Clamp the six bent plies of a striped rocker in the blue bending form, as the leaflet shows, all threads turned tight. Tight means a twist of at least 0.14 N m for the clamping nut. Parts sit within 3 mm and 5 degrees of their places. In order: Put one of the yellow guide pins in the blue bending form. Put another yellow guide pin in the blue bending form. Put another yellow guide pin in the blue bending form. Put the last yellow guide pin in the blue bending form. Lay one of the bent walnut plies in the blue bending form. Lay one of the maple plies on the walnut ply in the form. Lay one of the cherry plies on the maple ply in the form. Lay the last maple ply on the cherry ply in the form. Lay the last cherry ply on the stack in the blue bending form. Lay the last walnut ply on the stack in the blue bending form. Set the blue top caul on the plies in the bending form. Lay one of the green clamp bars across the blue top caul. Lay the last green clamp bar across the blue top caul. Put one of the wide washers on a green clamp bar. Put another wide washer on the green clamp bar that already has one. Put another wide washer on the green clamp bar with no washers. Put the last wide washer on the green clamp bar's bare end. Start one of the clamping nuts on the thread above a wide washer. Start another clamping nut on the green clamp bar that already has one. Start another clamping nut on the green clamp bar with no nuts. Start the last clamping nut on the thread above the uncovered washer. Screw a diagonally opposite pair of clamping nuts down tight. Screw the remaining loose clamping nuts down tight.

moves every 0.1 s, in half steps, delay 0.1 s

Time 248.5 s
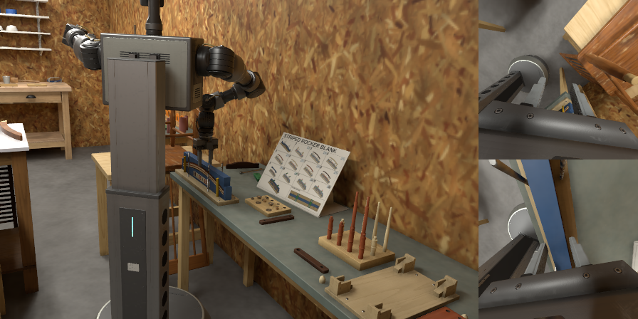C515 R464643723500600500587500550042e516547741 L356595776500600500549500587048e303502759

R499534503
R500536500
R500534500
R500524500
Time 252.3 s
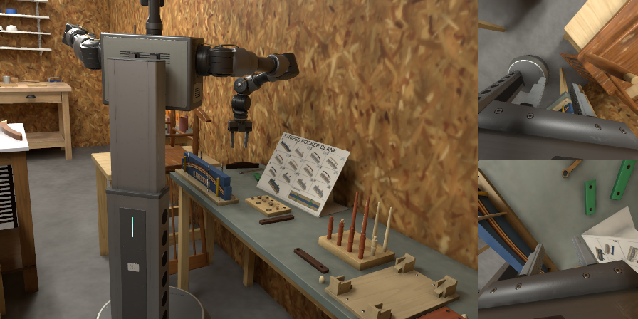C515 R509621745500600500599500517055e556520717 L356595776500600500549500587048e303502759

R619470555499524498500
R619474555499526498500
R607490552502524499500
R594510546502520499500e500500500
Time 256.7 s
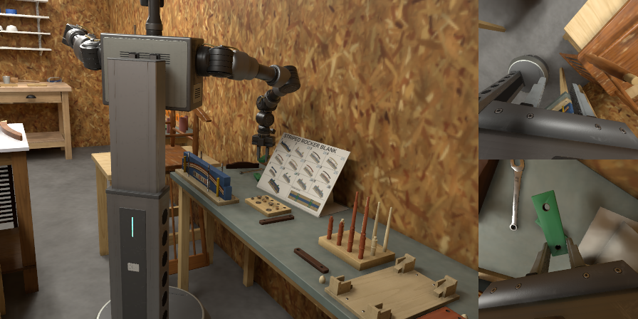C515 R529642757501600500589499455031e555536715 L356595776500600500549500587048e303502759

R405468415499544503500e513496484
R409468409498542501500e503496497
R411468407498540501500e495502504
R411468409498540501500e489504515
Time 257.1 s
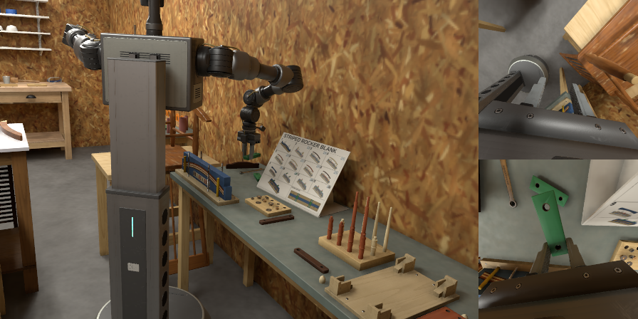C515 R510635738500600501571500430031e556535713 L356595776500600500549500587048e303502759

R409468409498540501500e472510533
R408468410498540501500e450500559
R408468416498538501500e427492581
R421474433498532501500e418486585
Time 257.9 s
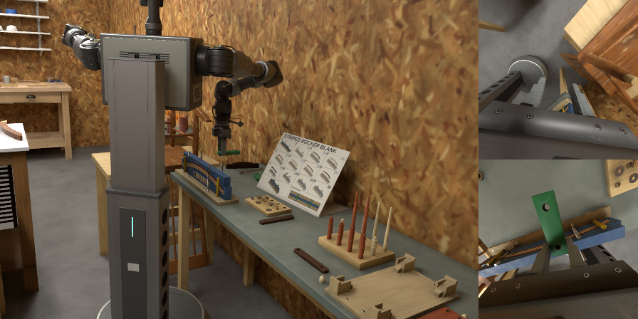C515 R483625714500600500539500408031e536532734 L355595776500600500549500587048e303502759

hold
hold
B499500500
B491500500
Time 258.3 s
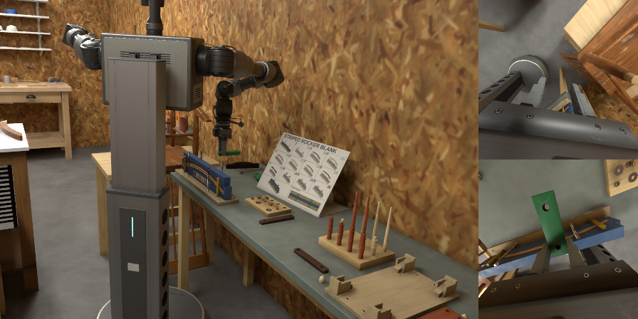C515 R484625714500600500539500408031e536532734 L356595776500600500549500587048e303502759

B476500500
R500498494502500499500 B461500500
B452500501
B450500501
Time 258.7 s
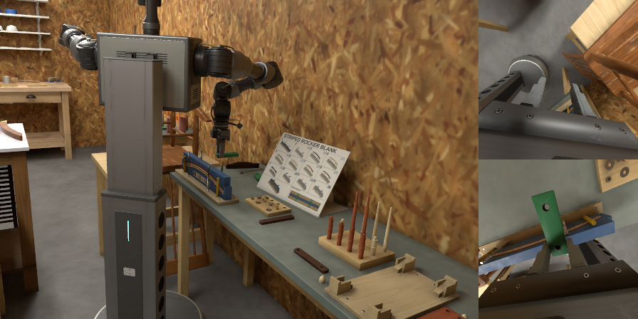C515 R481625700500600500539500408031e533532720 L354595762500600499549501587048e300502745

B456500500
B470500500
B487500501
R504506516 B498500510
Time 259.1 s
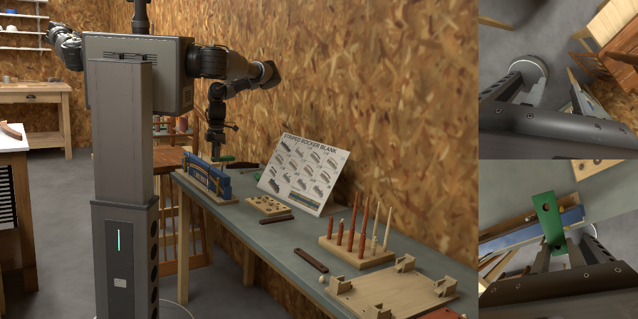C515 R478624684500600501539501408031e530532706 L350594746500600501548499588048e297502731

B501500525
R498500501 B501500539
L492496490 B500500542
B499500532
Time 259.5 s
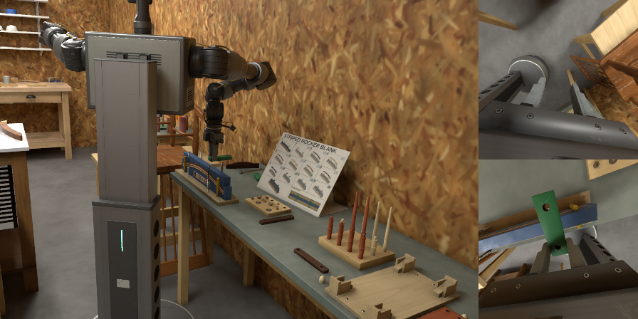C515 R472625692500600500548500412031e522532718 L339595742500600500540500592048e287502720

B499500514
L509500505
hold
hold
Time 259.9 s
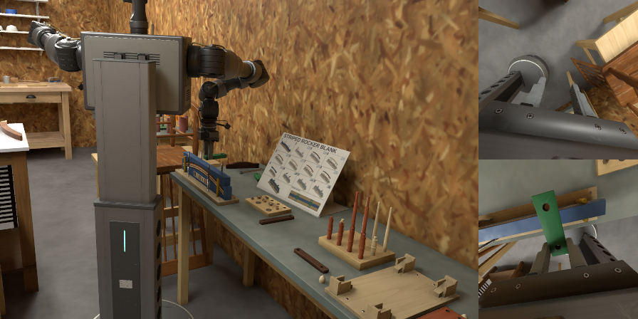C515 R471625694500600500550500414031e519532721 L336595740500600500537500593048e285502716

hold
hold
hold
hold
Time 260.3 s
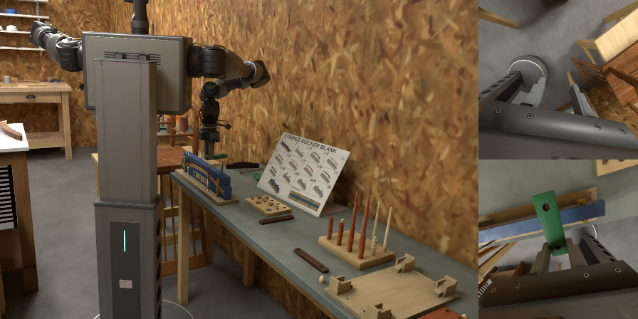C515 R470625693500600500550500413031e519532721 L335595739500600500537500593048e285502717

hold
hold
R499502498
R497518499500502500500
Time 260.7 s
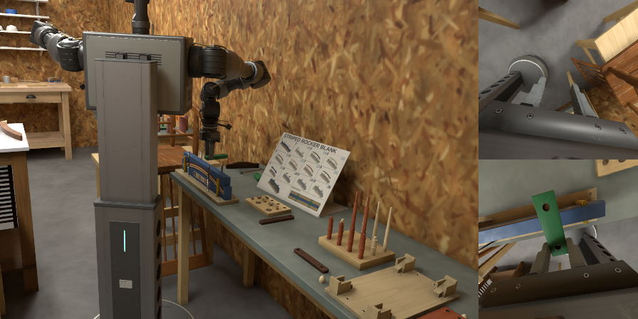C515 R471625694500600500550500413031e519533721 L336595740500600500537500593048e285502717

R499532498500504500500
R502530499500504500500
R502520499
R501514502
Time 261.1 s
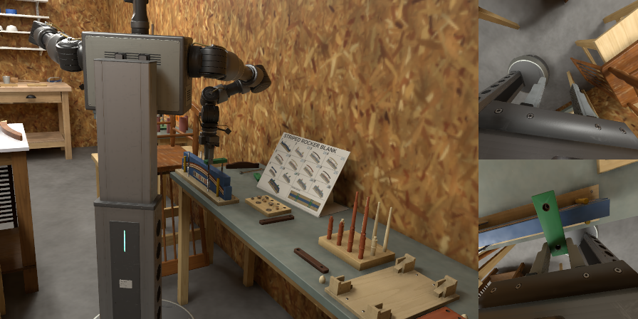C515 R470631693500600500548500412031e520538719 L336595740500600500537500593048e285502717

R500512500
hold
hold
R500500500
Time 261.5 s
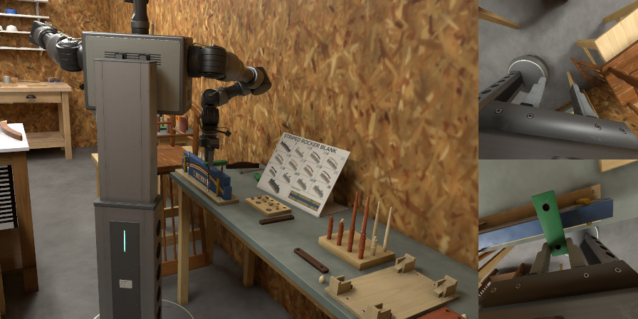C515 R470633693500600500548500412031e521539718 L336595740500600500537500593048e285502717

hold
hold
R500512500
R500524500
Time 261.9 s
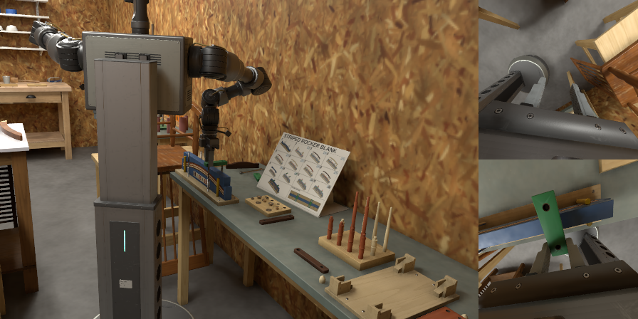C515 R470634694500600500548500412031e521540718 L336595740500600500537500593048e285502717

R499528498
R502524499
R502514499
hold
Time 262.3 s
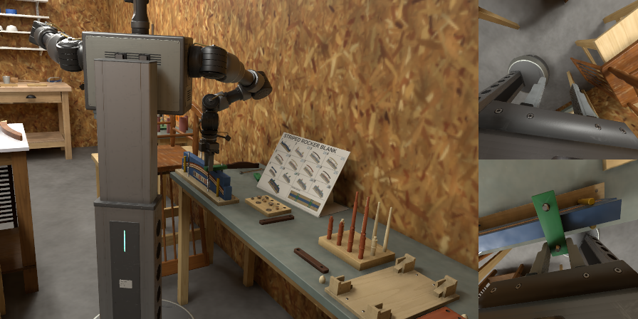C515 R470638693500600500548500412031e522544716 L336595740500600500537500593048e285502717

hold
R500502500500500500524
hold
hold
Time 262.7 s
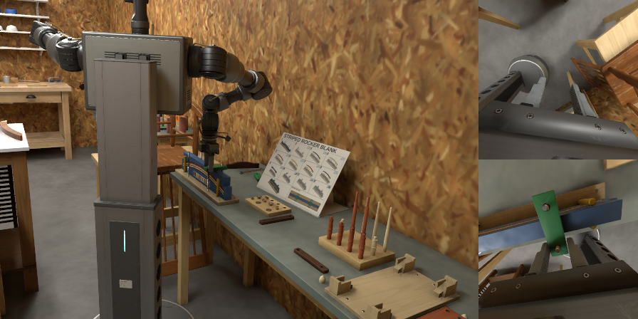C515 R470639693500600500548500412048e522545716 L336595740500600500537500593048e285502717

hold
hold
hold
R499482498
R500454500
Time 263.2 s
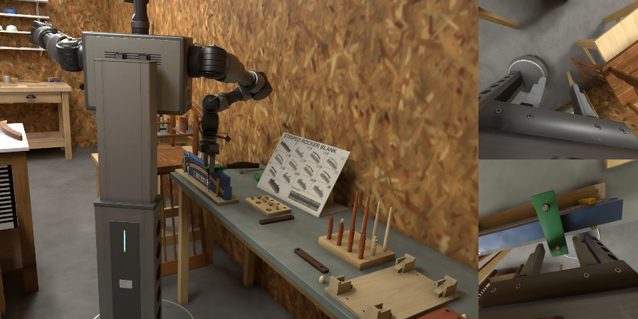C515 R470637693500600500548500412055e522544717 L336595740500600500537500593048e285502717

R505440507500496500500
R514448518500490500500
R535464538500480500500
R561478566500466500500e578450453
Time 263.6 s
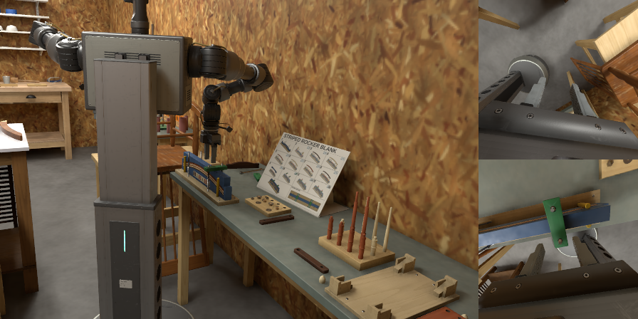C515 R473627697500600500555500416055e526533716 L336595740500600500537500593048e285502717

R580494586500456500500e584458440
R587510597498452501500
R587524598500450500500
R587534598500448500500
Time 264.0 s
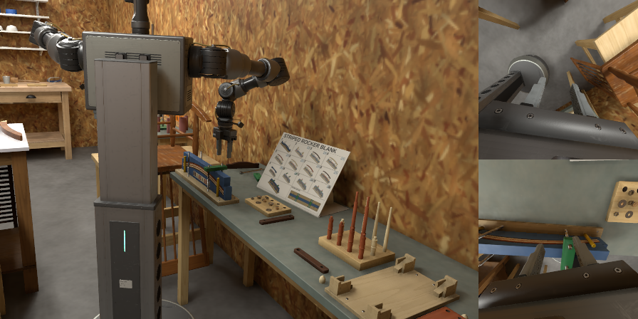C515 R491628717500600500579500439055e542527705 L336594740500600500537500593048e285502717

R583542594502448499500
R583544594502450499500e498506501
R585546593502450499500
R584546596502450499500
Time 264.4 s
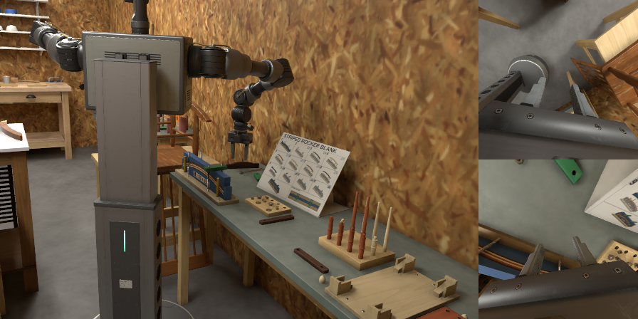C515 R509637737500600500596500471055e543529703 L336595740500600500537500593048e285502717

R583550594502450499500
R584548596502450499500
R573542585501454497500e448544536
R557534567501464497500e447548534
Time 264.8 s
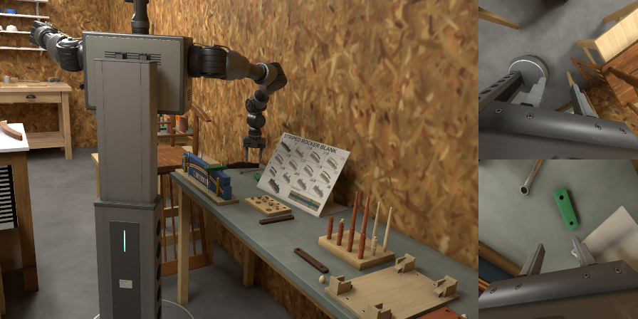C515 R526646756500600500600500505055e534536710 L336595740500600500537500593048e285502717

R536524541500476500500e458536524
R516510517e478518511
hold
R497502499501500497500
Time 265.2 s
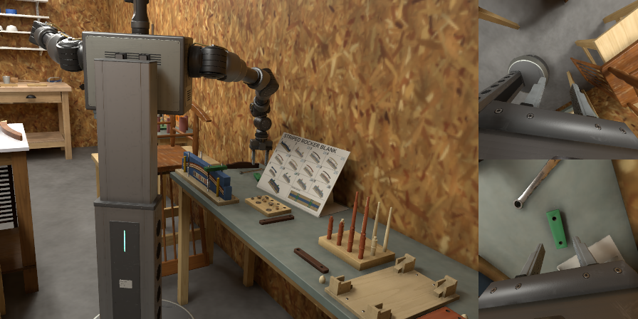C515 R531649762499600500599501516055e528540713 L336595740500600500537500593048e285502717

hold
hold
R499524503500498500484
R500548504
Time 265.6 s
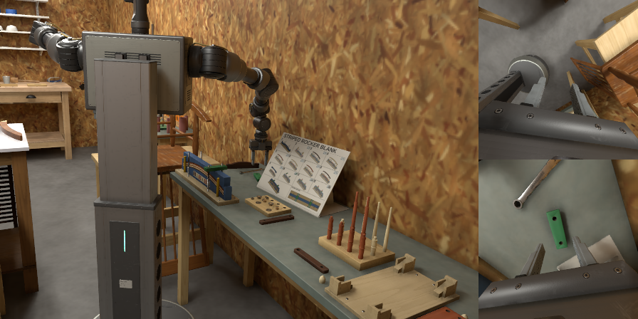C515 R531651762500600500599500516055e527542713 L336595740500600500537500593048e285502717

R500564504500498500500
R498566505
R499558503
R501546502
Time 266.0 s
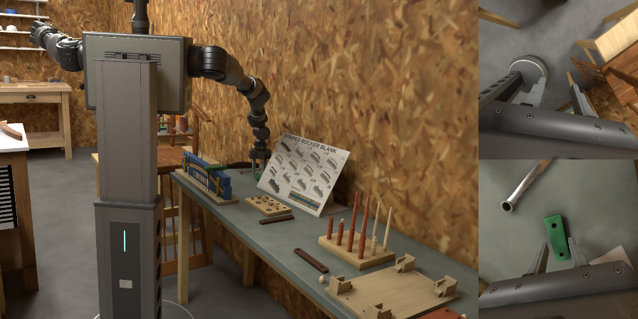C515 R531664763500600500599500517039e517555715 L336595740500600500537500593048e285502717

R501526502
hold
hold
hold
R500500500500500500461
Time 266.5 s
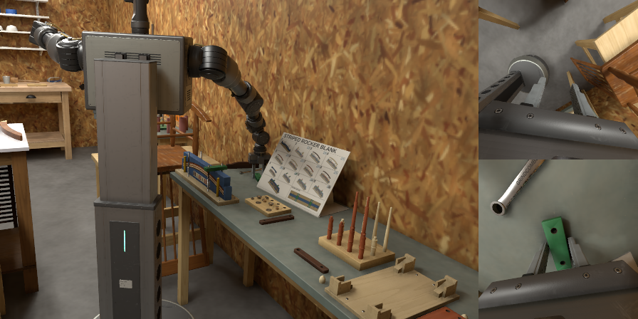C515 R531668763500600500599500517039e513560715 L336595740500600500537500593048e285502717

hold
hold
hold
hold
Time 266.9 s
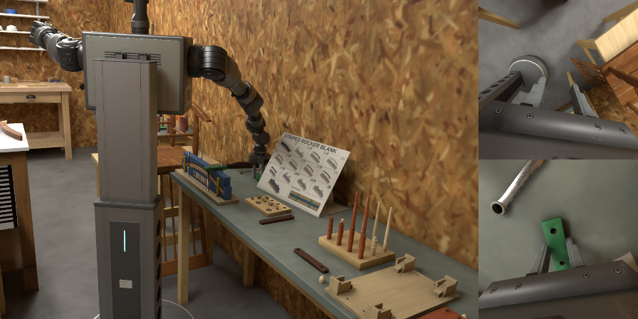C515 R531668763500600500599500517030e512560715 L336595740500600500537500593048e285502717

hold
R502482499
R502454499
R493428499500502500500
R481414495500506500500
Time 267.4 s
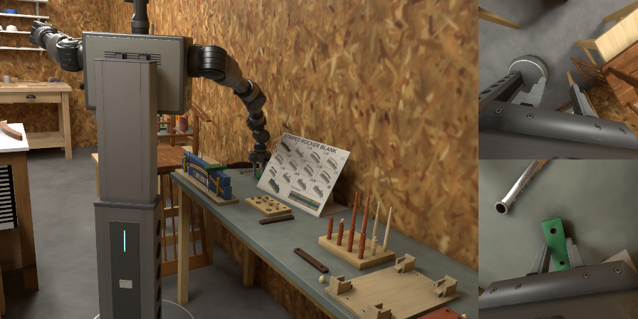C515 R531662763500600500599500517030e521550714 L336595740500600500537500593048e285502717

R459414490501516502500
R432426487501530502500
R407440484498540501500
R391450481498546501500
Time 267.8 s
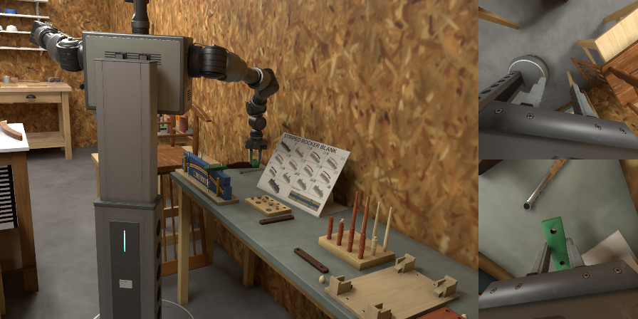C515 R520645761500600501600500501030e530538712 L336595740500600500537500593048e285502717

R386454479498548501500e490480513
R383456478498550501500
R383456478498550501500
R383454478498550501500
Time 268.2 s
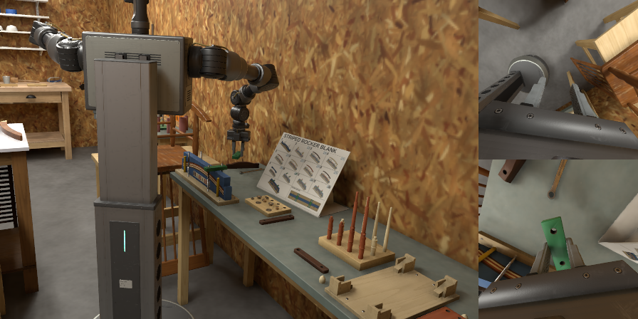C515 R497636757500600500594500467030e527535716 L336595740500600500537500593048e285502717

R381456477500552500500
R381460479500552500500e444492533
R379470478498552501500e430484539
R379484478498552501500e416480543
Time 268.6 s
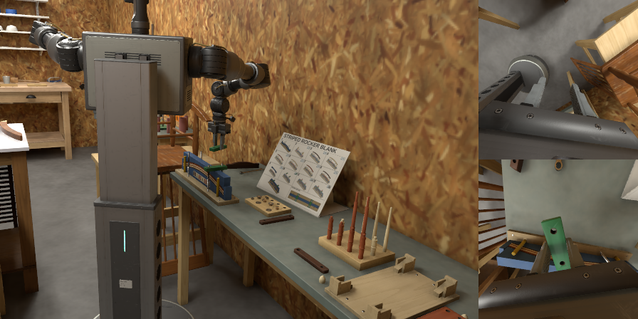C515 R472627752500600501576500435030e515533723 L336595740500600500537500593048e285502717

R390496480500548500500e417488536
R413504483500538500500e434504523
R446508489501526502500e458506513
R478506494e483506505
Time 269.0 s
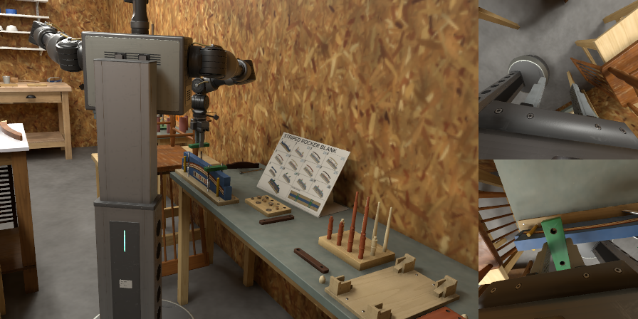C515 R451626748501600500553500415030e501532728 L336595740500600500537500593048e285502717

R497500499
hold
hold
R500514500497500499500
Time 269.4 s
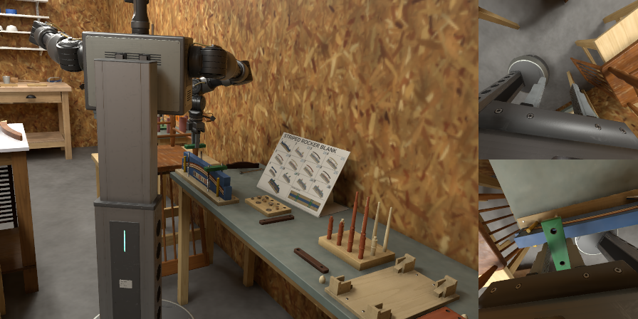C515 R450627748500600500550500413030e501532728 L336594740500600500537500593048e285502717

R502526499
R502526499
R503516501
R502512499
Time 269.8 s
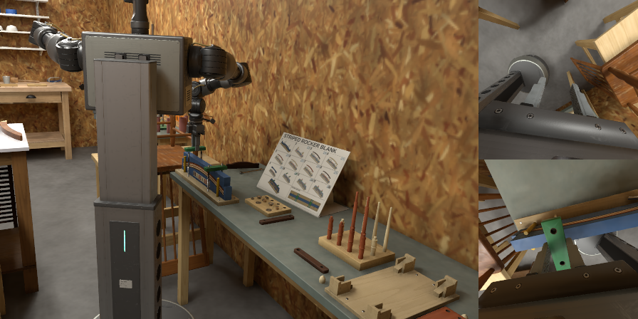C515 R450631748500600499550499413030e500535728 L336595740500600500537500593048e285502717

R500512500
R500508500
hold
hold
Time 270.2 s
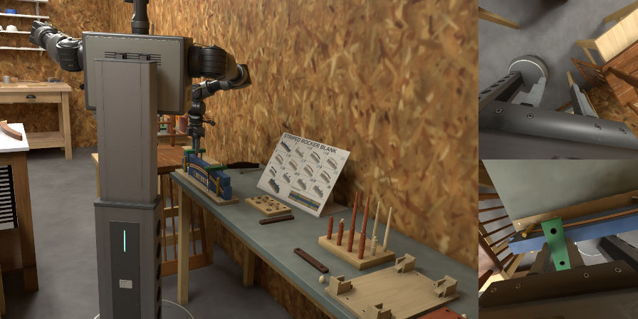C515 R450633748500600499550499413030e499537728 L336595740500600500537500593048e285502717

hold
R500510500
R500522500
R499528498
